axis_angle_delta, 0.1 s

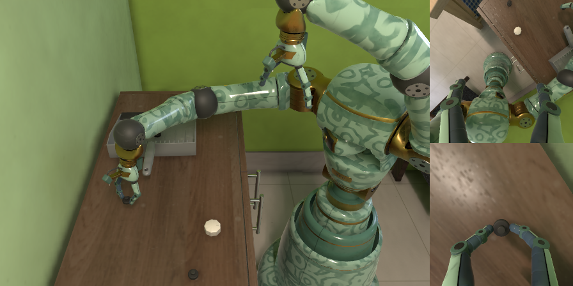R 562 -305 44, 25 5 -97, 17 -98 0, 19, tips 0 -15 96, 0 15 97. L 356 -42 365, 0 0 -100, 0 -100 0, 83, tips 0 50 96, 0 -49 97. Camera 830 263 725, -53 -54 -65, -71 71 -1

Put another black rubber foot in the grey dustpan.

right position: -1.7 -1.5 1.3; gripper: 0.4; thumb: 0.0 0.1 0.0; index: 0.0 -0.4 -0.1
left position: 0.0 0.0 0.0; rotation: -0.66 -0.75 -0.03 0.1
